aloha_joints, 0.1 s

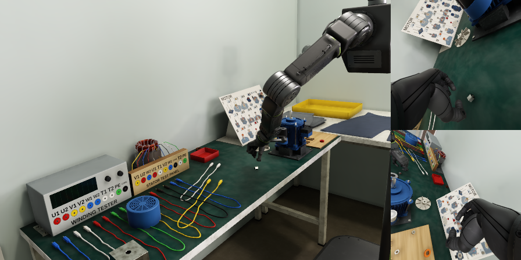R joints 59 63 -73 111 68 -48 9, 504 -205 303, 1 1 -100, 76 65 1, 13, tips 14 22 90, 14 57 92, 5 37 62, -8 34 55, -18 33 50. L joints 37 53 -92 92 -5 -29 61, 434 252 48, 13 20 -97, -83 55 0, 13, tips 14 -20 90, 15 -56 91, 5 -36 62, -9 -34 55, -18 -33 49. Torso joints 871. Base. Camera -338 1377 627, 68 -67 -29, -72 -69 -8
[0.645, 0.928, -1.599, 1.600, -0.094, -0.503, 1.057, 0.16, 0.014, -0.020, 0.090, 0.015, -0.056, 0.091, 0.005, -0.036, 0.062, -0.009, -0.034, 0.055, -0.018, -0.033, 0.049, 1.031, 1.096, -1.273, 1.938, 1.184, -0.829, 0.150, 0.16, 0.014, 0.022, 0.090, 0.014, 0.057, 0.092, 0.005, 0.037, 0.062, -0.008, 0.034, 0.055, -0.018, 0.033, 0.050, 0.871, 0.000, 0.000, 0.000]

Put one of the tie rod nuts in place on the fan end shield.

[0.635, 0.921, -1.592, 1.592, -0.109, -0.507, 1.064, 0.18, 0.015, -0.021, 0.090, 0.014, -0.059, 0.091, 0.005, -0.036, 0.063, -0.009, -0.034, 0.056, -0.018, -0.033, 0.050, 1.035, 1.225, -1.237, 1.854, 1.434, -0.808, -0.138, 0.16, 0.015, 0.022, 0.091, 0.014, 0.057, 0.092, 0.005, 0.037, 0.062, -0.008, 0.034, 0.055, -0.018, 0.033, 0.050, 0.871, 0.000, 0.000, 0.000]
